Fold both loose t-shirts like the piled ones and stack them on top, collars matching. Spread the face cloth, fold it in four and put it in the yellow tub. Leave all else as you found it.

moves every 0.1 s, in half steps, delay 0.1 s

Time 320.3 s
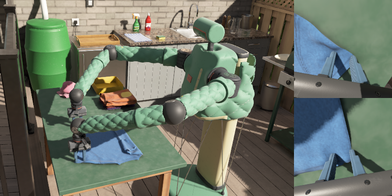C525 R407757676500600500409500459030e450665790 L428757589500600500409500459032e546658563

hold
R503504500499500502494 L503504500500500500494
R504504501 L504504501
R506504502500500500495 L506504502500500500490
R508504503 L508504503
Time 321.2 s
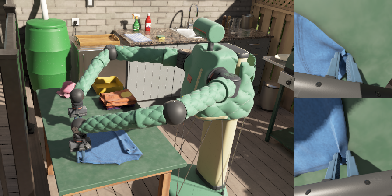C525 R408757676500600500409500459015e450665791 L429757589499600500409499459016e546658562

R508504503500500500497 L508504503500500500497
R508502503 L509504505
R508502503 L510504503500500500495
R508504503
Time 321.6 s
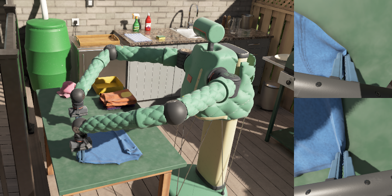C525 R409757677500600500409500459005e450665792 L430757590499600500409499459005e547657562

R508504503 L506504502
L506504502
hold
R504502501
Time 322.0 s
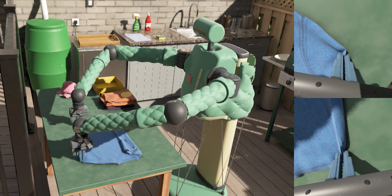C525 R410757677500600500409500459005e450664792 L430757590499600500409499459002e548657561

hold
hold
R503504502
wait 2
R503498502500500503500 L506488502499500502500
R506492502498500506500 L509470505498500503500
R508484503497500508500 L513450506496502505500
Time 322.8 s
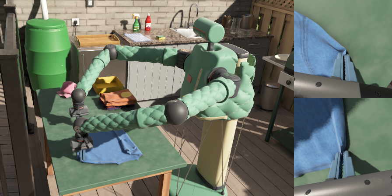C525 R410757677499600500409499459005e450664793 L431756590498600499409498459002e548657561

R509476505497500510500 L518438509497502508500
R509472505497500510500 L523434510497500508500
R512474504497500510500 L527438514497500508500
R511476506495500509500 L532442515497500508500
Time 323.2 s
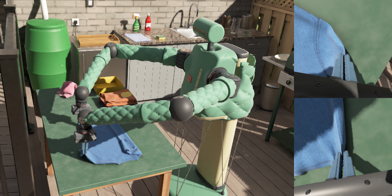C525 R411753678492600497409492459005e451662796 L434744592493600497409493459002e553650558

R513478506495500509500 L536446519495500509500e521470489
R515480507495500509500 L542452521495500509500
R518482509495500509500 L547456522495500509500
R520484511495500509500 L553462524497500508500
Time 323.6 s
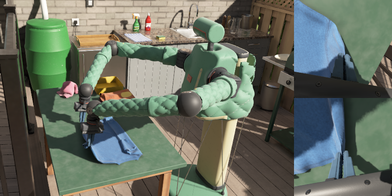C525 R414749679486599494410484459005e452659801 L442734596487599493410485460002e561641554

R519484508498500509500 L553464527498500509500
R519488508498500509500 L554474528497500510500
R520490511495500509500 L557480527495500509500e524488489
R521492512495500509500 L559486526497500508500e523490490
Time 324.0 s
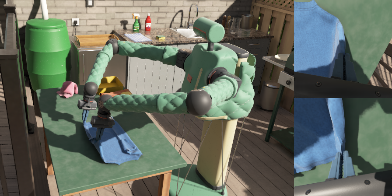C525 R417746681480598491411478460005e453658805 L452728601480598491411478460002e570637549

R521494512495500509500 L560488530497500508500e524494489
R523496510497500510500 L560496530495500509500e523500487
R521498512495500509500 L559502529495500509500e519502489
R523502510495500509500 L559508529495500509500e520504488
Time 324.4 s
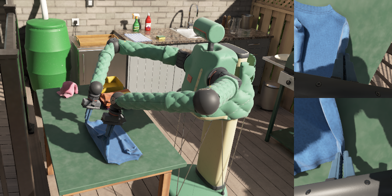C525 R421746683473596488413471461005e454657810 L464727607474596488412471461002e577634546

R520506511495500509500 L559514529495500509500
R518506509497500510500e500504503 L557522527495500509500
R518506509497500510500 L554528525497500510500
R518508509497500510500 L550534524497500510500
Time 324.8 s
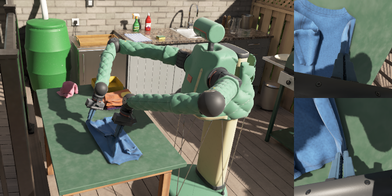C525 R425747685467593485415463462005e455658813 L476731613468593485415464462002e582634543

R518514509495500509500 L544540522495502509500
R515516507494500511500 L538546517495502509500e491532498
R511516506494500511500 L530548514495500509500e488534498
R509514505497500510500 L524550511496500512500e488538498
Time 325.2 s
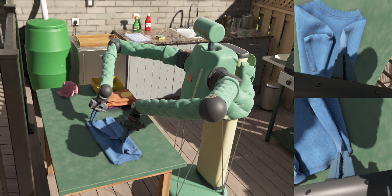C525 R428750687460590482418456463005e456660816 L484740617461590482417457464002e584640541

R508514503497500510500 L518550509497500510500
R504512501497500508500 L512538504497500508500
R503508502496500505500 L508528503498500506500
R502504501 L505514504
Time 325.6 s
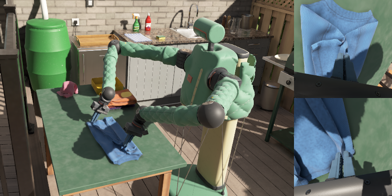C525 R429753687455587480421451464005e456663817 L487749618456587480420451465002e583646541

R502500501
hold
hold
R506492502502500501521 L504492501499500502523
R508486503 L508488503
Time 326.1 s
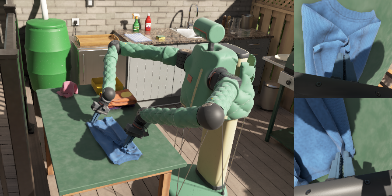C525 R429754687454586479421450465005e456664818 L487750619455587480421451465002e583648541

R508488503
L503494502
hold
hold
L502498501500498500500
